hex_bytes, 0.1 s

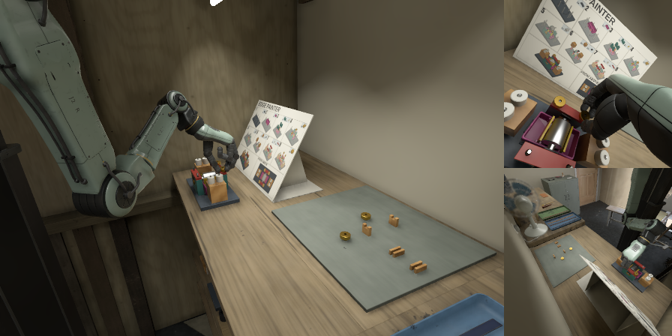R -123 347 913, 4 100 2, 95 -4 31, 13, tips 15 38 147, 32 72 150, 8 68 148, -14 51 68. Base. Camera 1277, -2 37 93, 100 7 0

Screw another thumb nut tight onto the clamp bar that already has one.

80D7F380C800800800FEE79878D81A81A84D81A80A82680D800800800800800800
